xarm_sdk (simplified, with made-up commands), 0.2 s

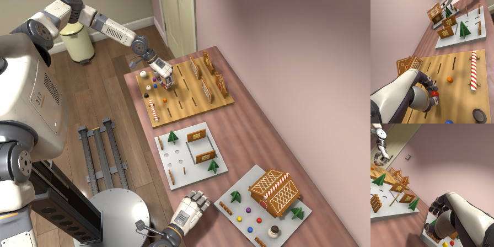R 490 -227 111, 46 49 -74, 52 53 67, 30, tips 15 24 124, 21 69 126, 4 69 125, -12 70 122, -27 72 109. L 453 384 68, 0 0 -100, -79 62 0, 10, tips 15 -33 124, 24 -58 126, 6 -59 126, -9 -41 58, -21 -39 53. Base. Camera 463 -589 1070, 4 59 -81, 98 -16 -7
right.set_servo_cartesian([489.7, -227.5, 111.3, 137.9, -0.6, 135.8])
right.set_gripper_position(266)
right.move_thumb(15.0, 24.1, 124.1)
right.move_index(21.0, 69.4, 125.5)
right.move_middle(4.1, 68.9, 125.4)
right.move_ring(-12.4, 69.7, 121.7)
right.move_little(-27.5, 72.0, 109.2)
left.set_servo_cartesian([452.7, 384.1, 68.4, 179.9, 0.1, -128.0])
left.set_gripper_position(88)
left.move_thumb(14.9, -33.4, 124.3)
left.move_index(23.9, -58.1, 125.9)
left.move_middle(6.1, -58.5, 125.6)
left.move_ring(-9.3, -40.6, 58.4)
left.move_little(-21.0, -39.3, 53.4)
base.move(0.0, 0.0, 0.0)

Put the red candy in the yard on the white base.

right.set_servo_cartesian([489.3, -227.4, 111.5, 137.9, -0.6, 135.8])
right.set_gripper_position(267)
right.move_thumb(15.1, 23.6, 124.5)
right.move_index(21.0, 68.8, 125.7)
right.move_ring(-12.5, 70.2, 121.8)
right.move_little(-27.4, 72.2, 109.2)
left.set_servo_cartesian([453.3, 377.4, 89.4, 179.9, 0.1, -128.1])
left.set_gripper_position(0)
left.move_thumb(15.6, -42.0, 122.5)
left.move_index(22.9, -53.6, 124.5)
left.move_middle(6.0, -54.6, 124.1)
left.move_ring(-9.4, -40.9, 58.0)
left.move_little(-20.9, -40.4, 52.6)
base.move(0.1, -0.2, 0.0)
